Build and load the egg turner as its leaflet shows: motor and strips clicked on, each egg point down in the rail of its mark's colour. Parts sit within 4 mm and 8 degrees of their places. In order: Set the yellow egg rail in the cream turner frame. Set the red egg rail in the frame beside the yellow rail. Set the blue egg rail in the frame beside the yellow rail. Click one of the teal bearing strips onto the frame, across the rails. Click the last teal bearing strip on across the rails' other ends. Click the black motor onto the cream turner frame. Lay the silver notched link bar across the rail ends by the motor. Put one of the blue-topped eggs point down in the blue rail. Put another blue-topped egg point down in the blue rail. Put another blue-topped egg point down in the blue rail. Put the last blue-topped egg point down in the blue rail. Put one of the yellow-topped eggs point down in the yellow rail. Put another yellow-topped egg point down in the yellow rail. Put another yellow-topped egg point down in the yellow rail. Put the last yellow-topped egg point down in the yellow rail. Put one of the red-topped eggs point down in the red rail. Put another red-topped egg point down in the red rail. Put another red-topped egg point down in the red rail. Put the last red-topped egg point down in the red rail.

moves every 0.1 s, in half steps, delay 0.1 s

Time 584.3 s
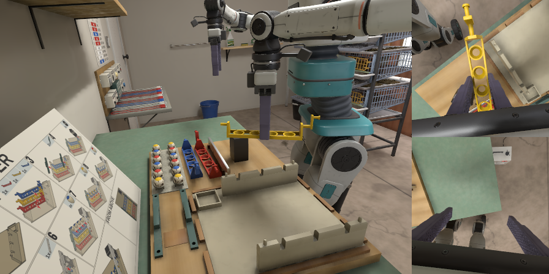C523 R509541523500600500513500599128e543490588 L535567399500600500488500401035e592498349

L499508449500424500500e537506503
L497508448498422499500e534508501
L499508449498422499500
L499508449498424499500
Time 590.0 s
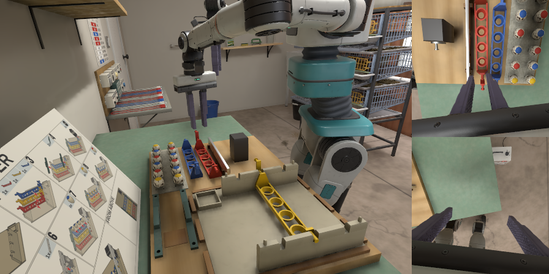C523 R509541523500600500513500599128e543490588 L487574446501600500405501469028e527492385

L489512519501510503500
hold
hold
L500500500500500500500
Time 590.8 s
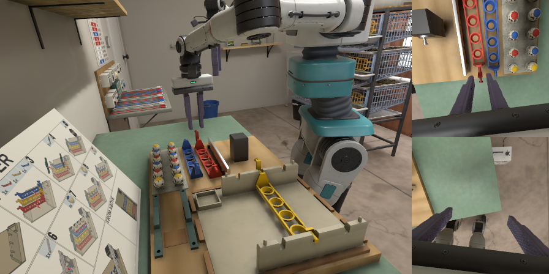C523 R509541523500600500513500599128e543490588 L486577449500600500404500473028e526494387

L500536500
L500532500e496506505
L500518500
L500504500
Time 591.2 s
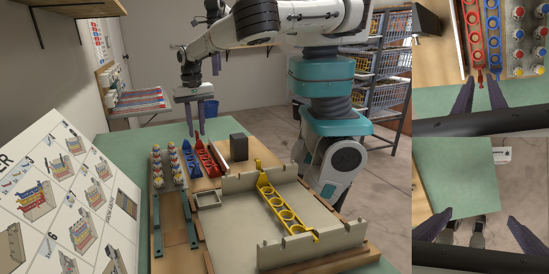C523 R509541523500600500513500599128e543490588 L486583449500600500404500473028e525496388

hold
L500500500500500500472
hold
hold
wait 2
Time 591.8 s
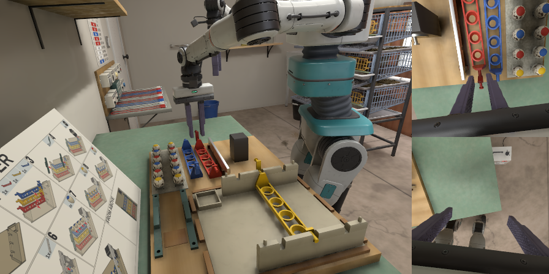C523 R509541523500600500513500599128e543490588 L486583449500600500404500473011e525496388

hold
hold
hold
L500476500
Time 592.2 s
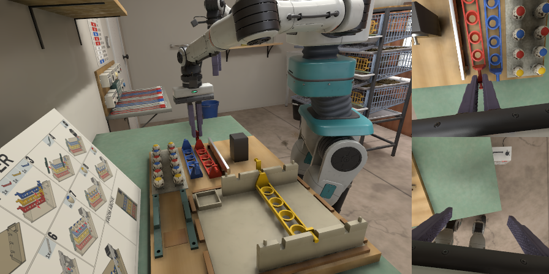C523 R509541523500600500513500599128e543490588 L486583449500600500404500473011e525496388

L503450497
L514424486
L525412471
L543420451
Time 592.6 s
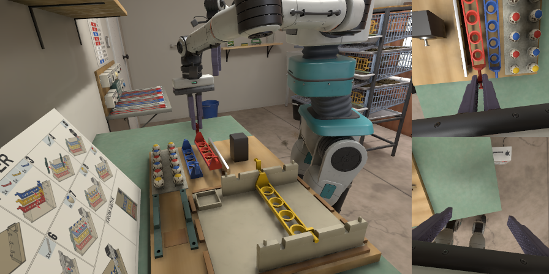C523 R509541523500600500513500599128e543490588 L488571447500600500404500474011e529490382

L559442436501502498500
L569466425
L573484420499502497500
L576494416
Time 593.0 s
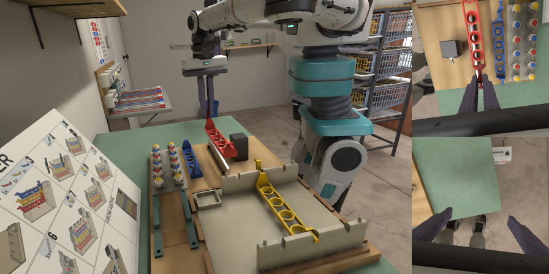C523 R509541523500600500513500599128e543490588 L501559432499600501403500474011e544488366

L576496416
L576496416499502497500
L576498416
L576498416499502497500
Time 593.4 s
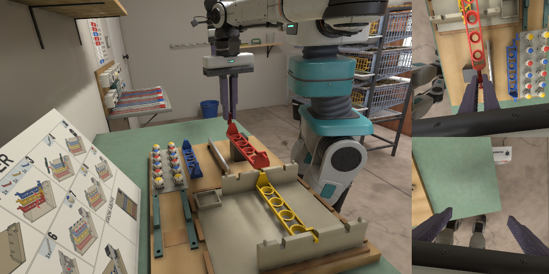C523 R509541523500600500513500599128e543490588 L517558414499600501403500476011e567493353

L576500416
L574506416499502497500e626536485
L573514418e626544498
L563538429
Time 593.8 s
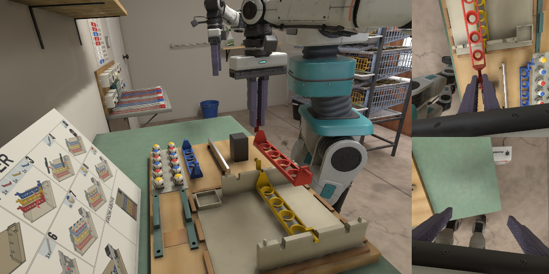C523 R509541523500600500513500599128e543490588 L533559396500600501403500477011e596501350

L551562446
L530564468
L510550489
L501528498
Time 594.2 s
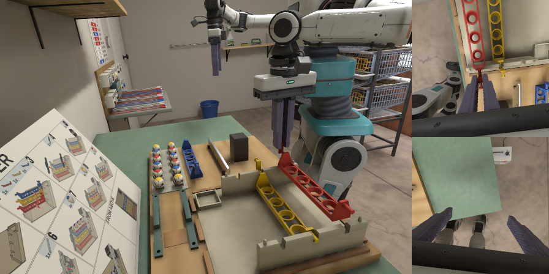C523 R509541523500600500513500599128e543490588 L542571386501600501403501477011e608503351

hold
hold
hold
L497514501
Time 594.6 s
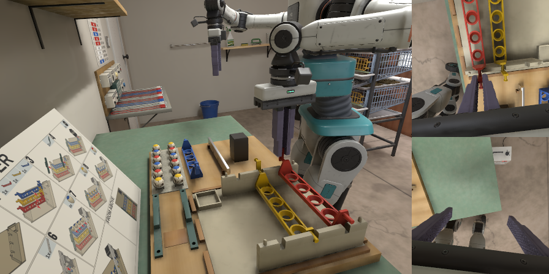C523 R509541523500600500513500599128e543490588 L542573386501600500403501477011e608503351

L497528501
L500530500
L501522498
L502512501499500502500
